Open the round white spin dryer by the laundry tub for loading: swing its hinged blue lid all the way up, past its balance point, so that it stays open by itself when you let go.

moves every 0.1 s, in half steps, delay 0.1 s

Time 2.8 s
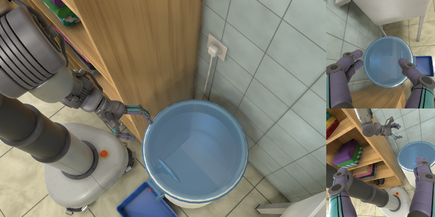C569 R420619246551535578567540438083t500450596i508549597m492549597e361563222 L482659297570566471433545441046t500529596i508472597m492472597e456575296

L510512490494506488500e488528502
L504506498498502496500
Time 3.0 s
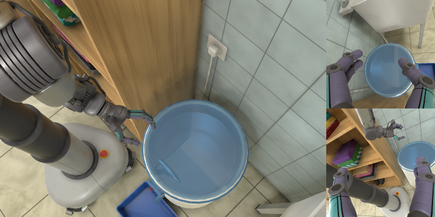C569 R420619246551535578567540438083t500450596i508549597m492549597e361563222 L483661295573560467435547441046t500529596i508472597m492472597e455580297

hold
hold
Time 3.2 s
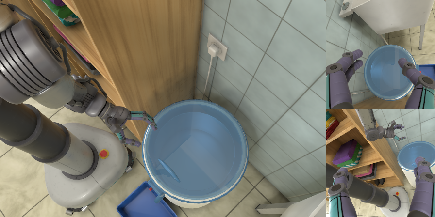C569 R420619246551535578567540438083t500450596i508549597m492549597e361563222 L484661295573559466435547441046t500529596i508472597m492472597e454582297

L500500500500500500500
R500502502 L500502500
R500508500e500508500 L500508500e500508500
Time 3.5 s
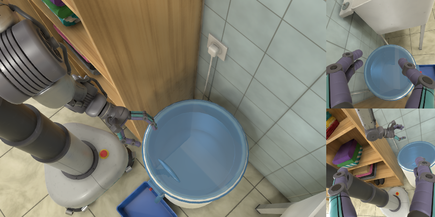C569 R420619246551535578567540438083t500450596i508549597m492549597e361563222 L484661294573559466435547441046t500529596i508472597m492472597e454582297

R500516500e498518500 L500516500e500518498
R498526500e498528500 L500526500e500526498
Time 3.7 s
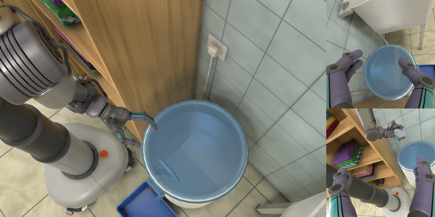C569 R420620246551535578567540438083t500450596i508549597m492549597e361563222 L484663295573559466435547441046t500529596i508472597m492472597e454583297

R498534500e498534500 L500534500e500534500
R500542500e502542500 L498542502e500542502
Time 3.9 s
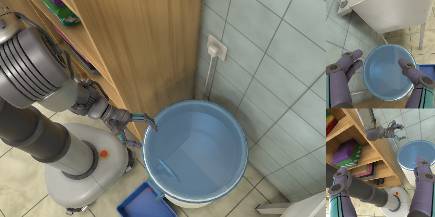C569 R420623246551535578567540438083t500450596i508549597m492549597e361566222 L484666294573559466435547441046t500529596i508472597m492472597e454585297

R500550502e504548500 L500550502e500550504
R500548502e502546500 L500548500e500548502
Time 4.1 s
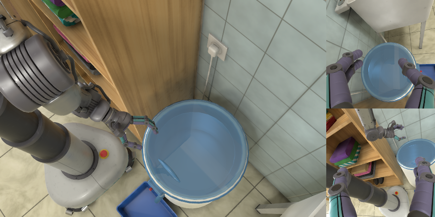C569 R420628246551535578567540438083t500450596i508549597m492549597e361571222 L484671295573559466435547441046t500529596i508472597m492472597e453590297

R500544500e500544500 L500544500e500546500
R500544500e500546500 L500544500e500546500
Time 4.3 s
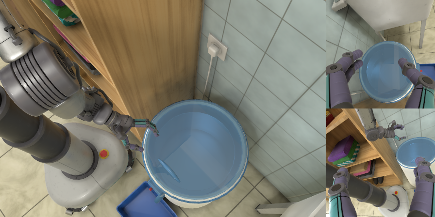C569 R420633246551535578567540438083t500450596i508549597m492549597e362576222 L484676295573559466435547441046t500529596i508472597m492472597e453595297

R500544500e500544500 L500544500e500544500
R500542500e500544500 L500542502e500544500
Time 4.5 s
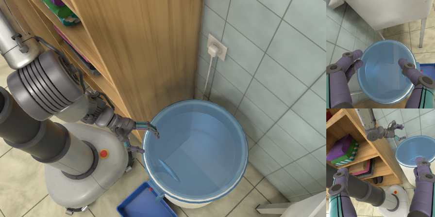C569 R420638246551535578567540438083t500450596i508549597m492549597e362581222 L484681294573559466435547441046t500529596i508472597m492472597e453600297

R500542500e500544500 L500542502e500544500
R500544500e500544500 L500544500e500546500
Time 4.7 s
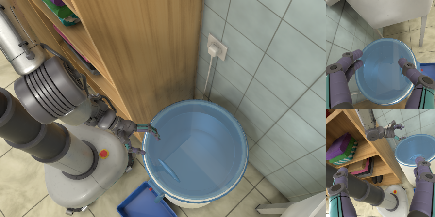C569 R420643246551535578567540438083t500450596i508549597m492549597e362585222 L484686295573559466435548441046t500529596i508472597m492472597e453605297

R500546500e500546500 L498546500e500546500
R500546500e500546500 L498546500e500546500
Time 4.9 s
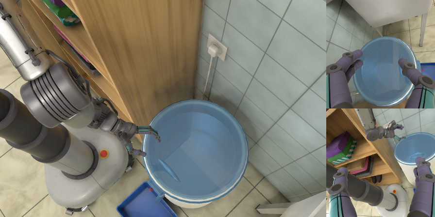C569 R420648246551535578567540438083t500450596i508549597m492549597e362590222 L484690295573559466435547441046t500529596i508472597m492472597e453610297

R500546500e500546500 L500546500e500546500
R500544502e500544500 L500546500e500546500
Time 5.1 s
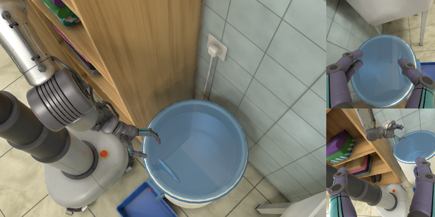C569 R420653246551535578567540438083t500450596i508549597m492549597e362595222 L484695295573559466435547441046t500529596i508472597m492472597e453615297

R500544502e500544500 L500544500e500546500
R498542500e498542500 L500540500e500542500
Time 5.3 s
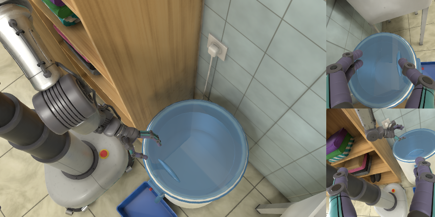C569 R420658246551535578567540438083t500450596i508549597m492549597e362600222 L484701295573559466435547441046t500529596i508472597m492472597e453620297

R498542500e500542500 L500540500e500542500
R500542500e500542500 L500542502e500544500
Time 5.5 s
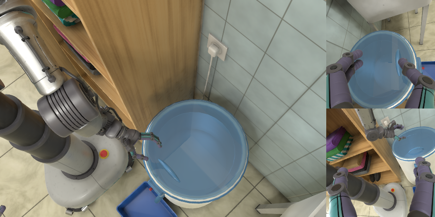C569 R420662246551535578567540438083t500450596i508549597m492549597e362605222 L484705294573559466435547441046t500529596i508472597m492472597e453624297

R500542500e500544500 L500542502e500544500
R500540500e500542500 L500540500e500542500
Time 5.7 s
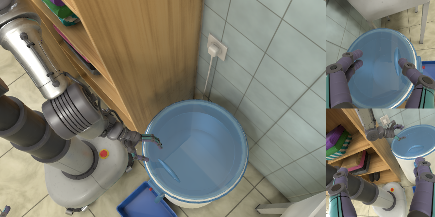C569 R420667246551535578567540438083t500450596i508549597m492549597e362609222 L484710295573559466435548441046t500529596i508472597m492472597e453629297

R500542500e500542500 L500542500e500542500
R500542502e500542500 L500542500e500544500
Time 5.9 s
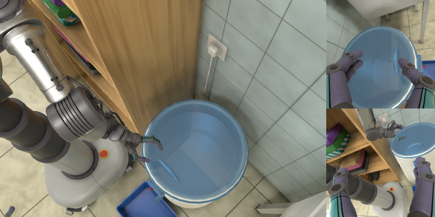C569 R420671246551535578567540438083t500450596i508549597m492549597e362614222 L484714295573559466435547441046t500529596i508472597m492472597e453633297

R500542502e500542500 L500542500e500544500
R500540500e498542500 L498540500e500542500
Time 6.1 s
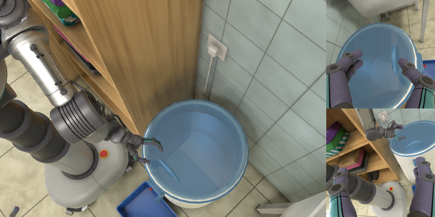C569 R420676246551535578567540438083t500450596i508549597m492549597e362618222 L484718295573559466435547441046t500529596i508472597m492472597e453638297

R500540500e500542500 L498542500e500542500
R500538500e498538500 L500538500e500540498
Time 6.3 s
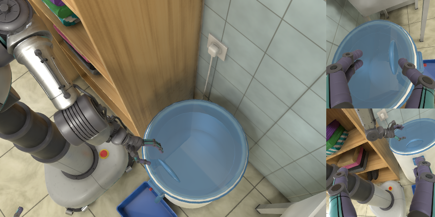C569 R420680246551535578567540438083t500450596i508549597m492549597e362623222 L484723295573559466435547441046t500529596i508472597m492472597e453642297

R500530500e496534500 L500530502e500532496
R500522500e496524500 L500520500e500522496
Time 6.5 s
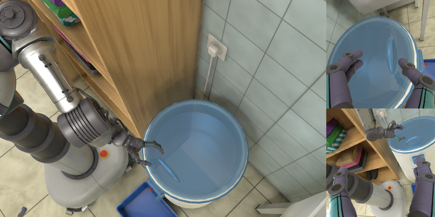C569 R420684246551535578567540438083t500450596i508549597m492549597e362627222 L484727295573559466435547441046t500529596i508472597m492472597e453647297

R498512500 L500512500
hold
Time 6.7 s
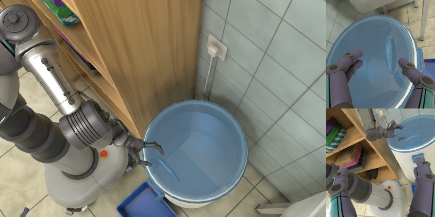C569 R420686246551535578567540438083t500450596i508549597m492549597e361630222 L484729295573559466435548441046t500529596i508472597m492472597e453649297

hold
R500502502
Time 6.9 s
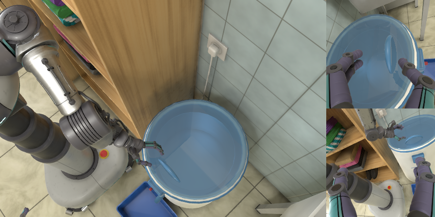C569 R420686246551535578567540438083t500450596i508549597m492549597e361630222 L484729295573559466435547441046t500529596i508472597m492472597e453649297

hold
hold
L506512496t500497500i500503500m500503500
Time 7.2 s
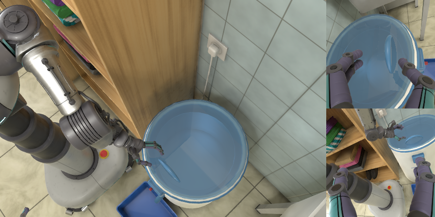C569 R420686246551535578567540438083t500450596i508549597m492549597e361631222 L484729295573559466435547441046t500529596i508472597m492472597e453650297

R500500500 L514524492t500495500i500505500m500505500
L522534488498502498500t500495500
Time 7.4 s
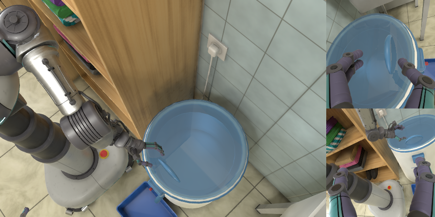C569 R420686246551535578567540438083t500450596i508549597m492549597e361631222 L485731294573559466435547441044t500528596i508473597m492473597e453650297

L526542486t500495500i500505500m500505500
L528542486t500495500i500505500m500505500
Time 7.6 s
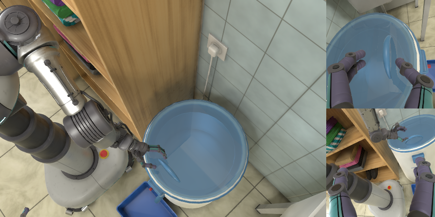C569 R420686246551535578567540438083t500450596i508549597m492549597e361631222 L487735293574558465435548441038t500525596i508476597m492476597e454654299

L526538486t500495500i500505500m500505500
L524534488t500495500i500505500m500505500
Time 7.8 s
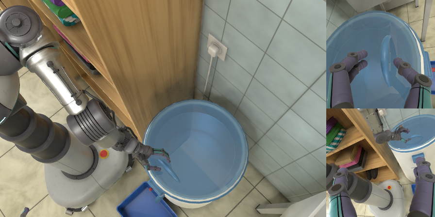C569 R420686246551535578567540438083t500450596i508549597m492549597e361631222 L490739291574558465435548441032t500522596i508479597m492479597e454658301

L520528490t500495500i500506500m500506500
L516520494t500495500i500506500m500506500
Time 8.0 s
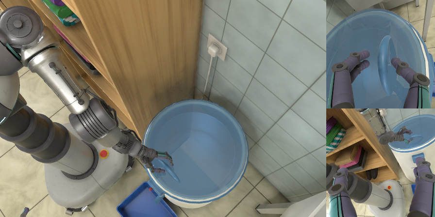C569 R420686246551535578567540438083t500450596i508549597m492549597e361631222 L493743290574558465435548441027t500519596i508481597m492481597e453662304

L510514494t500495500i500506500m500506500
L504508498t500495500i500506500m500506500
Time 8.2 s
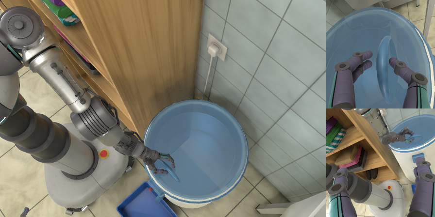C569 R420686246551535578567540438083t500450596i508549597m492549597e361631222 L494745289574558465435548441020t500516596i508485597m492485597e453664306

L502502500t500495500i500506499m500506499
Lt500495500i500506499m500506499
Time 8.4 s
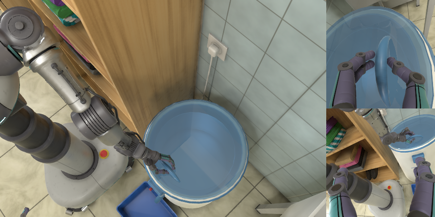C569 R420686246551535578567540438083t500450596i508549597m492549597e361631222 L495745289574558465435548441014t500513596i508488597m492488597e453666307

Lt500495500i500506500m500506500
Lt500495500
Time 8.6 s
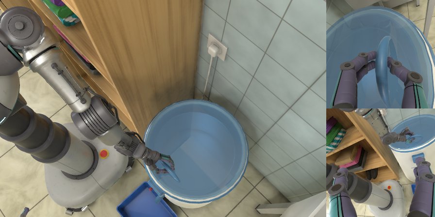C569 R420687246551535578567540438083t500450596i508549597m492549597e361631222 L495745289574558465435548441008t500510596i508491597m492492596e453666307

Lt500497500i500499500m500505500
Lt500499500i500502499m500502500
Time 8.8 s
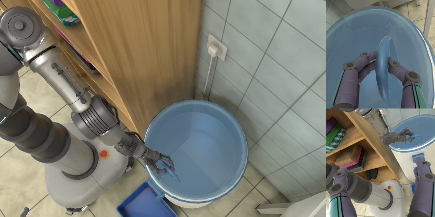C569 R420687246551535578567540438083t500450596i508549597m492549597e361631222 L495745289574558465435547441004t500508596i508492598m492494597e453666307

Lt500490494i500510495m500507496
Lt500481488i500517492m500513492
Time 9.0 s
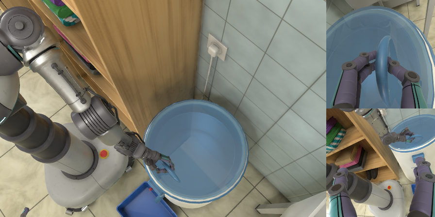C569 R420687246551535578567540438083t500450596i508549597m492549597e361631222 L495745289574558465435547441003t500508596i508492597m492496597e453666307

Lt500479486i500519490m500514491
Li500519490
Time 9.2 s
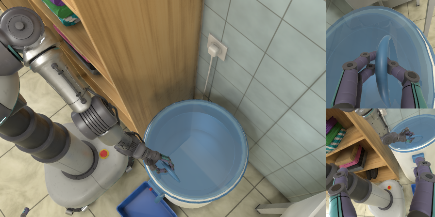C569 R420687246551535578567540438083t500450596i508549597m492549597e361631222 L495745289574558465435547441000t500505595i508493597m492502593e453666307

L498498500t500482488i500520489
Lt500481487i500521488m500509494
Lt500481486i500522487m500510494
L498494500498502502500
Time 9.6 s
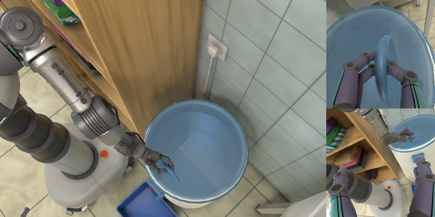C569 R420687246551535578567540438083t500450596i508549597m492549597e361631222 L495745289574558465435548441000t500504594i508493597m492503592e453666307

L498486502
L500474502496500504500t500481487
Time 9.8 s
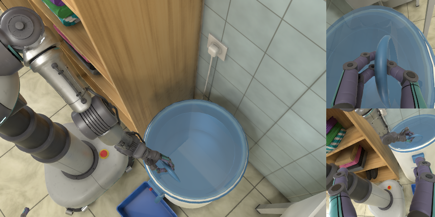C569 R420687246551535578567540438083t500450596i508549597m492549597e361631222 L495745289573558465434547441000t500504594i508493597m492504592e453666307

L504462504494500506500
L506448508494500508500
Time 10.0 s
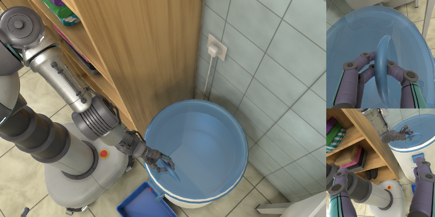C569 R420687246551535578567540438083t500450596i508549597m492549597e361631222 L495741289572559464433544440000t500503594i508493597m492504592e455661305

L508438510492500508500
L514430514490502510500
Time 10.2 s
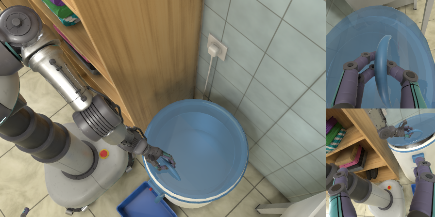C569 R420687246551535578567540438083t500450596i508549597m492549597e361631222 L496736290571560463433541439000t500503594i508494596m492505592e457657304

L518422518490502512500i500523486
L522418522490500512500t500482488e534416504
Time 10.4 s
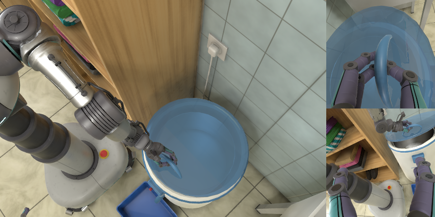C569 R420687246551535578567540438083t500450596i508549597m492549597e361631222 L498729291568561460431536438000t500503594i508494597m492505592e461650303

L526416526488500512500t500483488e534420516
L528420528488502512500i500523485e534418526
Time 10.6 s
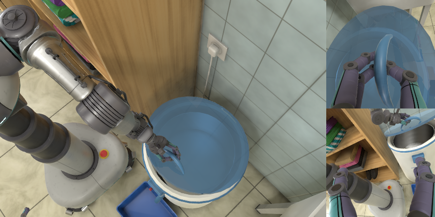C569 R420687246551535578567540438083t500450596i508549597m492549597e361631222 L500721294566563458430531436000t500502594i508494597m492505592e464641303

L530426530488502514500i500524485e534428540
L528436528490502512500e526442538
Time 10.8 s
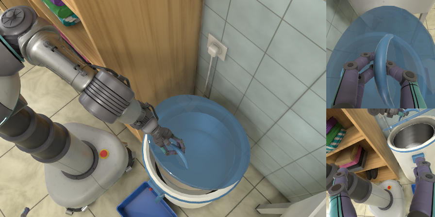C569 R420687246551535578567540438083t500450596i508549597m492549597e361631222 L504713297562564455428524435000t500502594i508493597m492505592e468633306

L522450524494500508500e520454536
L512468516496500504500e510472522
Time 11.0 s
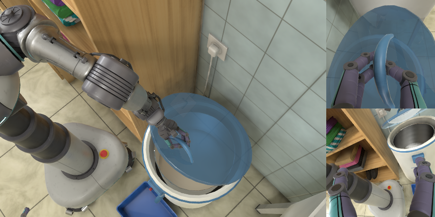C569 R420687246551535578567540438083t500450596i508549597m492549597e361631222 L507707300560565452427519434000t500502594i508493597m492505592e471626310

L504484508t500484489i500525483m500509494e504490510
hold
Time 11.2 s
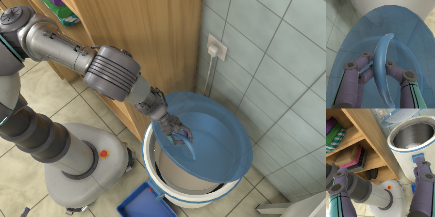C569 R420687246551535578567540438083t500450596i508549597m492549597e361631222 L508704301559565452427517434000t500502594i508493597m492505592e472623313

hold
L498498500t500488493i500520488m500507496
L500496500t500496498i500508497m500502499
L500494502t500501500i500499500m500499500
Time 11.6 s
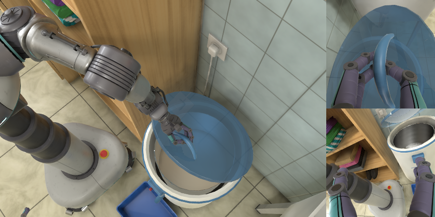C569 R420687246551535578567540438083t500450596i508549597m492549597e361631222 L508704301559565452427517433000t500502594i508493597m492505592e472622313

L502494502
L502494502t500500499m500499499
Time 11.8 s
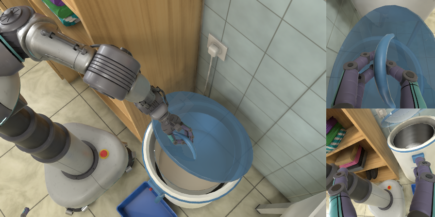C569 R420687246551535578567540438083t500450596i508549597m492549597e361631222 L508704301559565452427517434000t500504595i508492598m492505593e472622313

L502494502t500500499i500499500
L502494504t500502499i500497500m500497500
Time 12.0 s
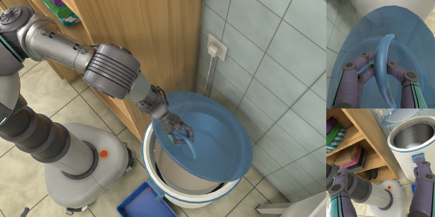C569 R420687246551535578567540438083t500450596i508549597m492549597e361631222 L509704302559565452427517434000t500505595i508491597m492504593e473622314

L502492504t500507500i500494499m500489502
Lt500513501i500492500m500483504
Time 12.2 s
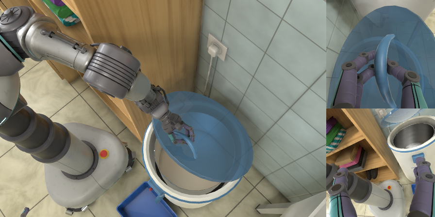C569 R420687246551535578567540438083t500450596i508549597m492549597e361631222 L509703302559565452427517434000t500506594i508490598m492503592e473622314

Lt500516501i500492500m500480504
Li500494500
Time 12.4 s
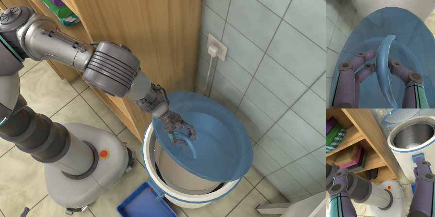C569 R420687246551535578567540438083t500450596i508549597m492549597e361631222 L509702302559565452427517434010t500512595i508486597m492495594e473621314

Lt500504500
Lt500499500
